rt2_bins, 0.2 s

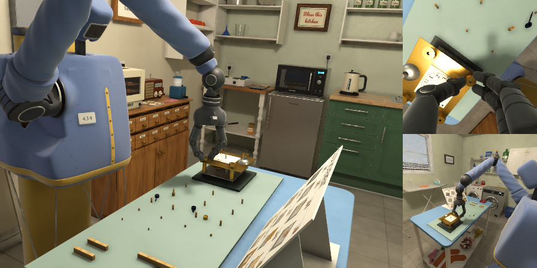R 569 131 104, -1 0 -100, -76 -65 1, 12, tips 0 -19 176, 15 16 178, -15 15 178. Base. Camera 1141 -782 472, -53 81 -26, 82 57 8

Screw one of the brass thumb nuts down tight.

0 128 128 128 127 128 51 255 128 128 128 128 128 128 128 128 128 128 128 128
